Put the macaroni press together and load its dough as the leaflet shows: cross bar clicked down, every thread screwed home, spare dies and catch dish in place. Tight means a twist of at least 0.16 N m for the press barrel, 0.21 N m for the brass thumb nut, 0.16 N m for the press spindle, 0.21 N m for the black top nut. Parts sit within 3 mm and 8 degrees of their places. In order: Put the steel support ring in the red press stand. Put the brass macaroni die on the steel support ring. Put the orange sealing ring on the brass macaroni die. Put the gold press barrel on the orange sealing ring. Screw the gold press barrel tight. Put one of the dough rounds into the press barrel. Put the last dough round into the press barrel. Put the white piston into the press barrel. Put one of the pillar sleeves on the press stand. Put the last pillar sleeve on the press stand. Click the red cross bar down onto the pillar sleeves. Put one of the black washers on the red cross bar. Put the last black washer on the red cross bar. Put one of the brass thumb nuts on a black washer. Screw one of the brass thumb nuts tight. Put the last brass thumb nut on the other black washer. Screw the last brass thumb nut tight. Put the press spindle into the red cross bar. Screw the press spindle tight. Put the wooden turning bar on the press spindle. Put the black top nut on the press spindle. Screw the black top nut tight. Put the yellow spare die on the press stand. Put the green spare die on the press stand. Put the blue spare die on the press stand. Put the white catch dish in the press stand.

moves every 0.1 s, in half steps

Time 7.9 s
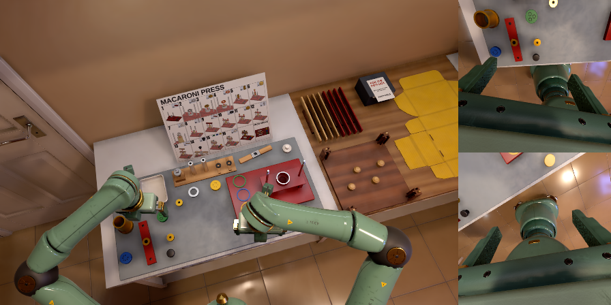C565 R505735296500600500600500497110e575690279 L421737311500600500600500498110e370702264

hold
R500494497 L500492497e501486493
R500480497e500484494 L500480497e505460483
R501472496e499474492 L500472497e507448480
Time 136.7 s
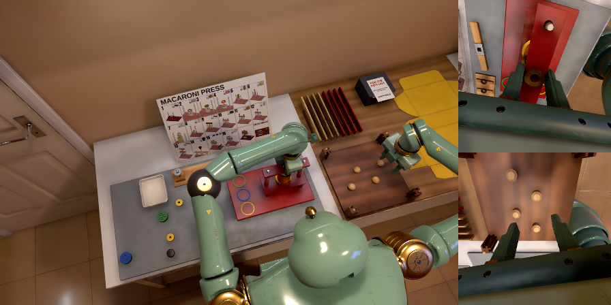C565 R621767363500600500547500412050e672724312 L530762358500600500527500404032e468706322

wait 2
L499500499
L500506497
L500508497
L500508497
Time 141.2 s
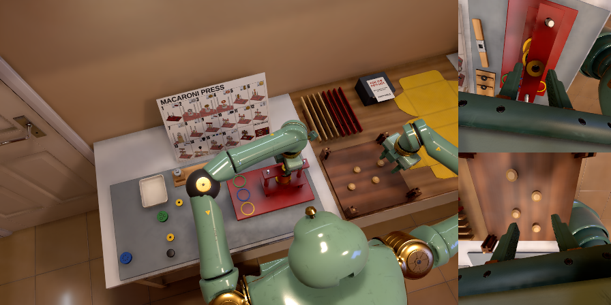C565 R621767363500600500547500412050e672724312 L529757358500600500530500405037e468703321

L446464525500484500500
L423494533500480500500
L413520538500476500500
L412536537500474500500
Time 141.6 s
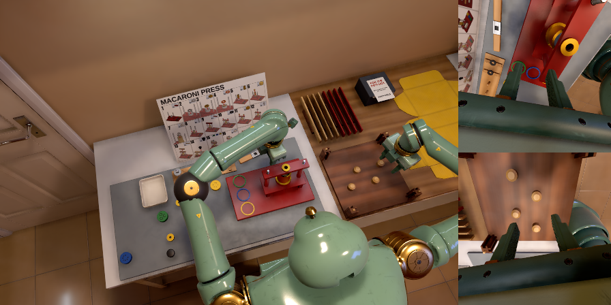C565 R621767363500600500547500412050e672724312 L514754365501600500544499410037e459703318

L414548536499472501500
L419554535499470501500
L423560533501470501500
L427566531501472501500
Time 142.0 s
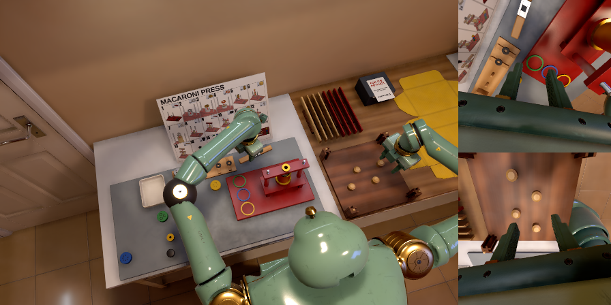C565 R621767363500600500547500412050e672724312 L495766373500600499563499423037e451711317

L432572528500472500500
L439578526500474500500
L449582522501476501500
L463584515501478501500
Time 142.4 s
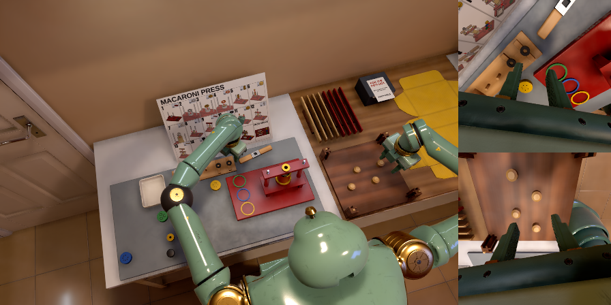C565 R621767363500600500547500412050e672724312 L482784379500600498578499437037e447721317

L476574509501484501500
L490558505501490501500
L499534501
hold
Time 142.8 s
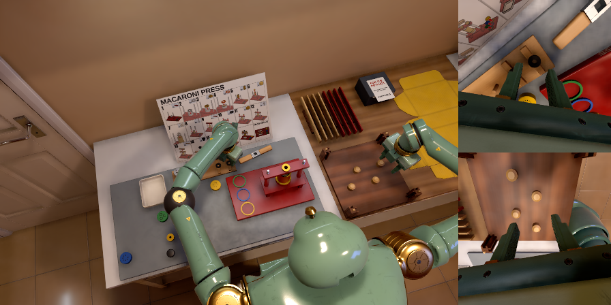C565 R621767363500600500547500412050e672724312 L478797380500600498583499444037e448729317

L501500499
hold
hold
L501508501
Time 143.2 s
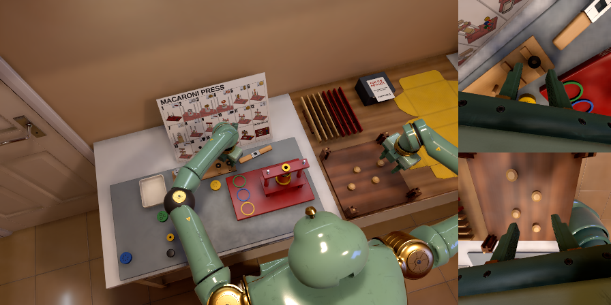C565 R621767363500600500547500412050e672724312 L478798380500600499583500444037e447729317

L502522507501500499500
L502528507
L500524503
L500514500
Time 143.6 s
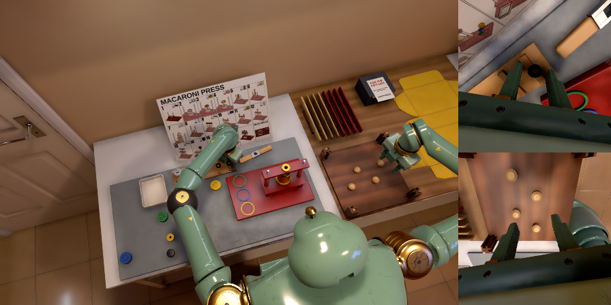C565 R621767363500600500547500412050e672724312 L479803381500600499583499444037e449733318

L501504499
hold
L500498500500500500479
L500498500
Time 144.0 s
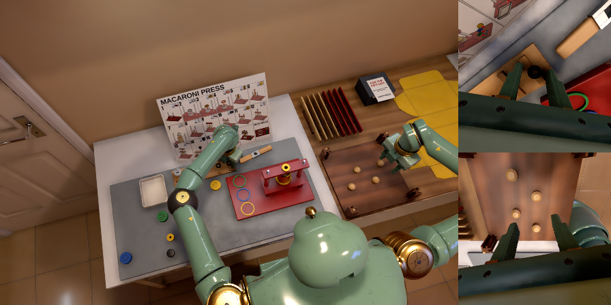C565 R621767363500600500547500412050e672724312 L479803381500600499583499444037e449733318

hold
hold
hold
hold
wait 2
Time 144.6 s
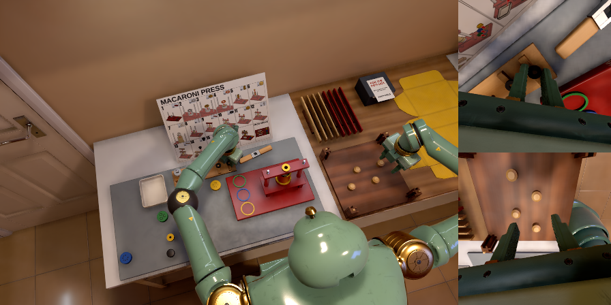C565 R621767363500600500547500412050e672724312 L479803381500600499583499444021e449733318

L504478498500500500494
L512454495
L532438488
L553434483500498500500e509450502
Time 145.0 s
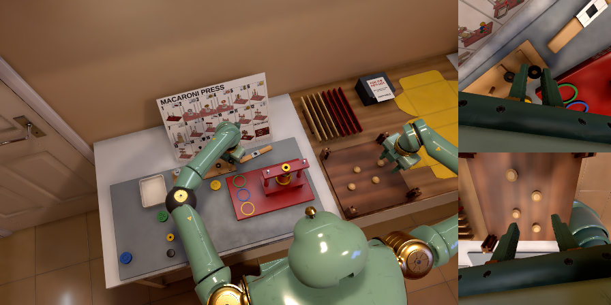C565 R621767363500600500547500412050e672724312 L482795380500600499583499444021e449728318

L565432480
L570432479500498500500
L571434477
L574436477
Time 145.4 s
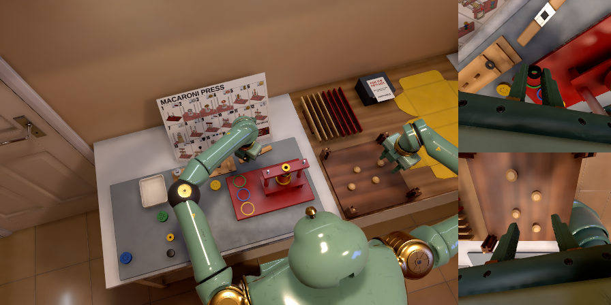C565 R621767363500600500547500412050e672724312 L497780376500600500584500446021e453717319

L575436478499498499500
L575438478
L577440477500498500500
L577440477
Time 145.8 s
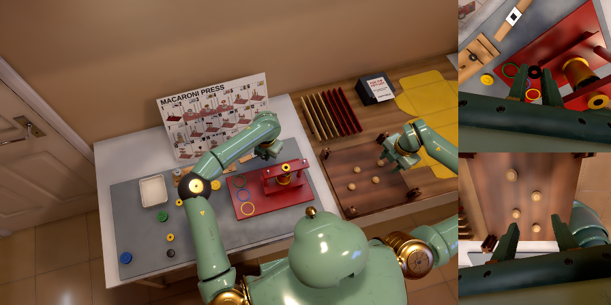C565 R621767363500600500547500412050e672724312 L514766371500600500585500447021e463707321

L577442477500498500500
L578444478
L582448477500498500500
L581452475
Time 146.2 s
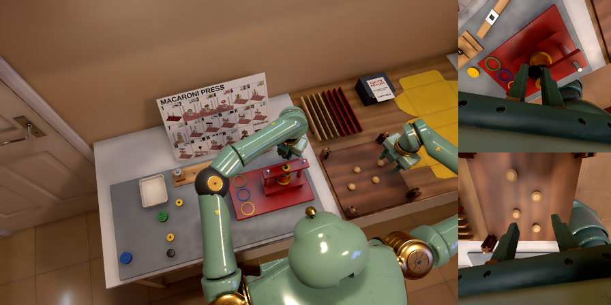C565 R621767363500600500547500412050e672724312 L532754366500600500585500448021e477699321

L575470478
L564490482
L540512488501498499500e524514506
L517526493e502524510
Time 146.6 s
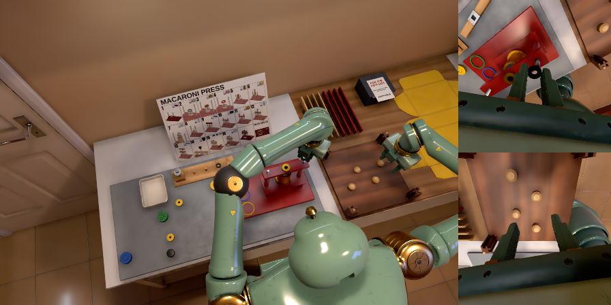C565 R621767363500600500547500412050e672724312 L546751362500600500586500449021e487698321

L504520498
hold
hold
hold
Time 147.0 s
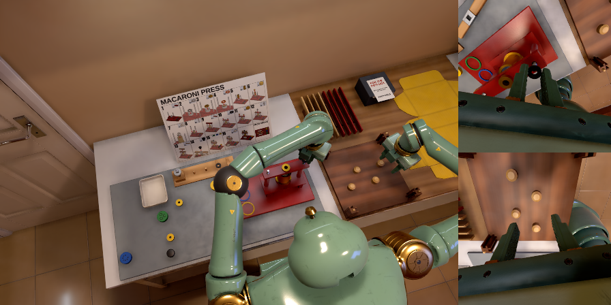C565 R621767363500600500547500412050e672724312 L546754362500600500586500449021e487700321

L499500499
L499502499
L500506497497500500500
L500508497
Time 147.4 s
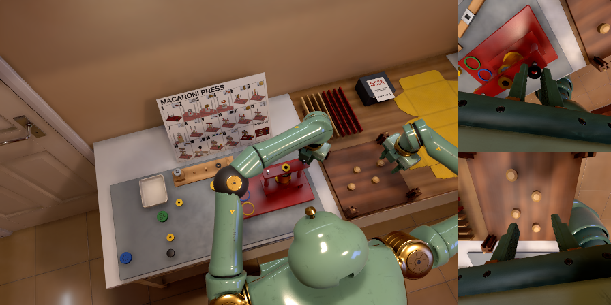C565 R621767363500600500547500412050e672724312 L546755362500600499586499449021e487700322

L500510500
L499512499
L499510499
L500510500
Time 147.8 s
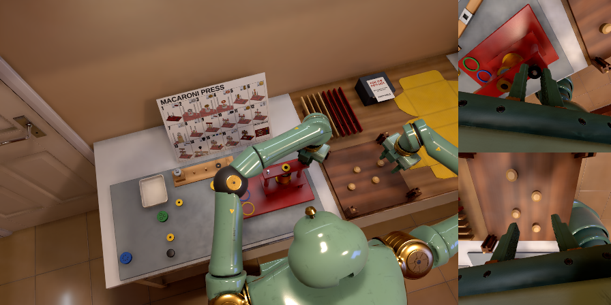C565 R621767363500600500547500412050e672724312 L546757362500600499586499449021e487702322

L500510500
L500510497
L500510497
L500510500
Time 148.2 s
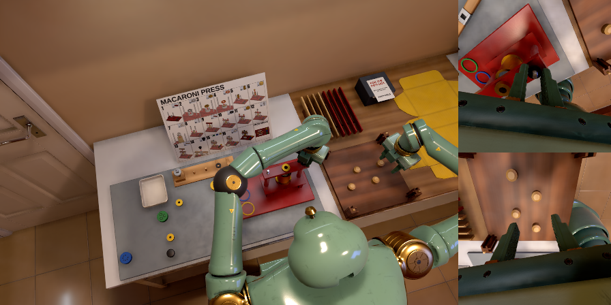C565 R621767363500600500547500412050e672724312 L546760362500600499586500449021e486703322

L500510500
hold
hold
hold
L500498497500500500511
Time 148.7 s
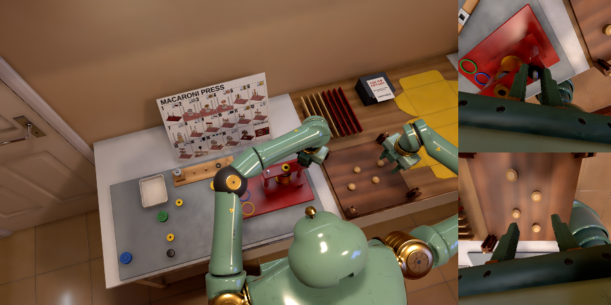C565 R621767363500600500547500412050e672724312 L546761362500600499586499449021e486704323

hold
L500500500
L500500500
L499486499
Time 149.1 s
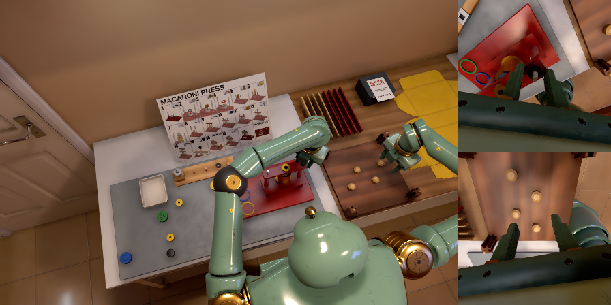C565 R621767363500600500547500412050e672724312 L546761362500600499586499449032e486704323

L497464500
L486452501501500499505
L468454506
L445470510
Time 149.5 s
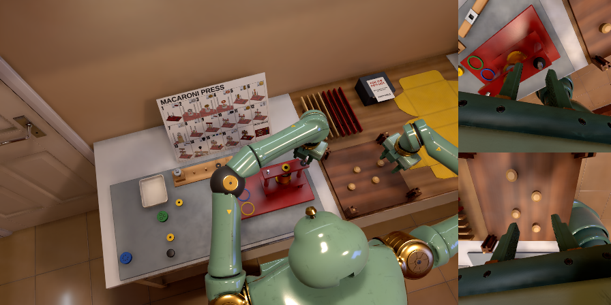C565 R621767363500600500547500412050e672724312 L543752363501600500586499449037e484700321

L424490516
L412510518
L408524517
L408534517
